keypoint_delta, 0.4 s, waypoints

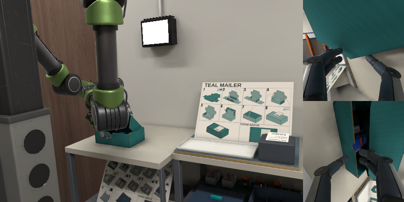R -214 340 1216, 36 70 61, 36 -71 61, 24, tips 0 -20 145, 12 21 147, -12 21 148. L -139 321 1345, 38 57 -73, -11 81 57, 56, tips 0 39 146, 12 -34 147, -12 -35 146. Base. Camera 418, -1 16 99, 100 6 0

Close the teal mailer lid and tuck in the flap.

R502498505503495504499501498t500500500i500499500m500499499 L499501498499504504500497498t500502500i500499500m500499500 B500500500
